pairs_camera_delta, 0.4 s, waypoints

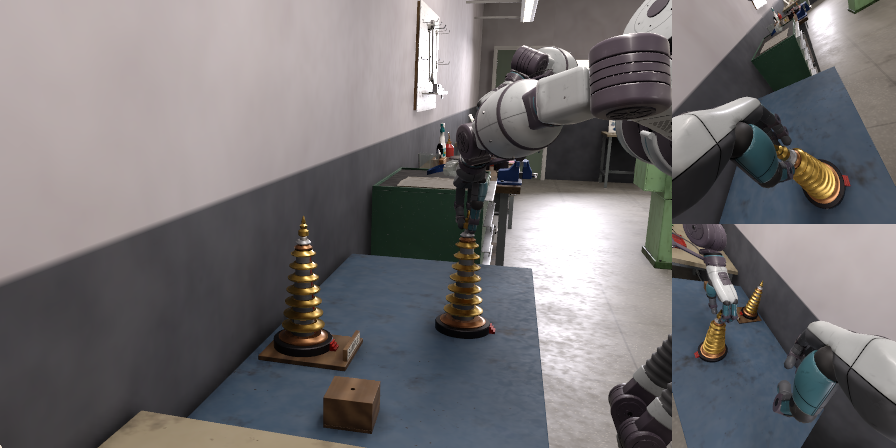R 460 -252 1832, -4 98 20, -95 2 -31, 13, tips 24 35 133, 26 81 136, 9 54 93. L 333 -1 1558, 0 97 23, 8 23 -97, 30, tips 21 -33 153, 34 -83 154, 9 -83 154. Base. Camera 603, 1 -98 -21

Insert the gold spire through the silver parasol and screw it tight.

R: position x=-1 y=+0 z=-1 rotation rx=+0.3 ry=-0.1 rz=-0.2 grip=+1 thumb thumb_x=+0 thumb_y=-1 thumb_z=+0 index index_x=+0 index_y=+0 index_z=+0 middle middle_x=+0 middle_y=+0 middle_z=+0 | L: position x=+2 y=-1 z=+0 rotation rx=+0.4 ry=-24.3 rz=-4.5 thumb thumb_x=+0 thumb_y=+1 thumb_z=+0 index index_x=+0 index_y=+0 index_z=+0 middle middle_x=+0 middle_y=-1 middle_z=+0 | base forward=+0 left=+0 turn_left=+0.0
